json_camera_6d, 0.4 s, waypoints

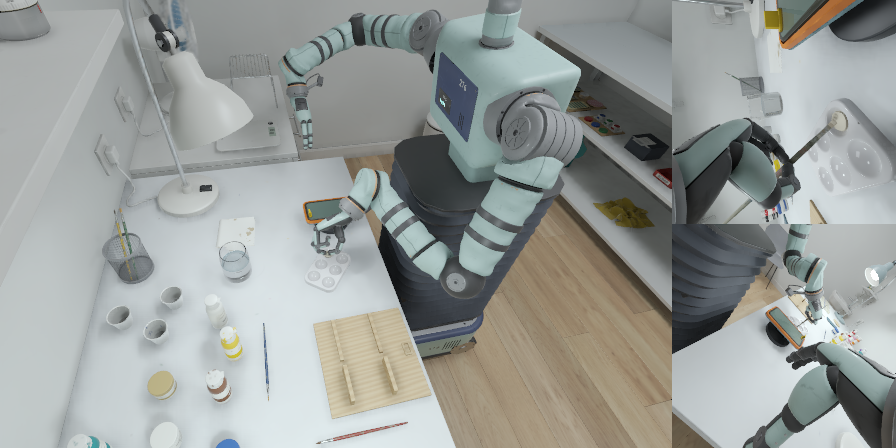R -93 -269 1104, -4 68 73, 22 72 -66, 81, tips 13 -16 101, 18 94 102, 3 95 103. L -24 79 872, -6 100 4, 100 6 -1, 0, tips 15 -31 90, 16 -45 91, 5 -38 54. Base. Camera 756, 4 -68 -73
{"right": {"position": [-0.093, -0.269, 1.104], "rotation": [0.976, -0.134, 0.173, 0.216, 0.720, -0.660], "gripper": 0.081, "thumb": [0.013, -0.016, 0.101], "index": [0.018, 0.094, 0.102], "middle": [0.003, 0.095, 0.103]}, "left": {"position": [-0.024, 0.079, 0.872], "rotation": [0.011, -0.038, 0.999, 0.998, 0.063, -0.009], "gripper": 0.000, "thumb": [0.015, -0.031, 0.090], "index": [0.016, -0.045, 0.091], "middle": [0.005, -0.038, 0.054]}, "base": [0.000, 0.000, 0.000]}

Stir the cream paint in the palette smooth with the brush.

{"right": {"position": [-0.093, -0.269, 1.104], "rotation": [0.976, -0.134, 0.173, 0.216, 0.720, -0.659], "gripper": 0.081, "thumb": [0.013, -0.016, 0.101], "index": [0.018, 0.095, 0.102], "middle": [0.003, 0.095, 0.103]}, "left": {"position": [-0.028, 0.085, 0.868], "rotation": [0.012, -0.039, 0.999, 0.998, 0.063, -0.009], "gripper": 0.000, "thumb": [0.015, -0.034, 0.089], "index": [0.016, -0.041, 0.089], "middle": [0.005, -0.038, 0.054]}, "base": [0.000, 0.000, 0.000]}
